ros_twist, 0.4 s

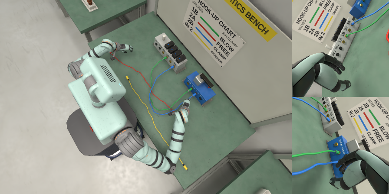R 501 -221 96, 34 -10 -94, 79 57 23, 27, tips 13 20 104, 20 59 105, 5 58 105. L 402 358 90, 33 12 -94, -90 35 -27, 26, tips 13 -20 105, 20 -59 105, 5 -59 105. Base. Camera 58 -301 1183, 21 25 -95, 83 -56 4

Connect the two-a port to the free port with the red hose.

right_twist: {linear: {x: -0.059, y: -0.022, z: -0.032}, angular: {x: 0.07, y: 0.30, z: -0.64}}
right_gripper: {position: 0.027}
right_thumb: {thumb_x: 0.000, thumb_y: 0.000, thumb_z: 0.000}
right_index: {index_x: 0.000, index_y: 0.000, index_z: 0.000}
right_middle: {middle_x: 0.000, middle_y: 0.000, middle_z: 0.000}
left_twist: {linear: {x: -0.116, y: 0.170, z: -0.044}, angular: {x: -0.08, y: 0.32, z: 0.77}}
left_gripper: {position: 0.026}
left_thumb: {thumb_x: 0.000, thumb_y: 0.000, thumb_z: 0.000}
left_index: {index_x: 0.000, index_y: 0.000, index_z: 0.000}
left_middle: {middle_x: 0.000, middle_y: 0.000, middle_z: 0.000}
cmd_vel: {linear: {x: 0.000, y: 0.000}, angular: {z: 0.000}}
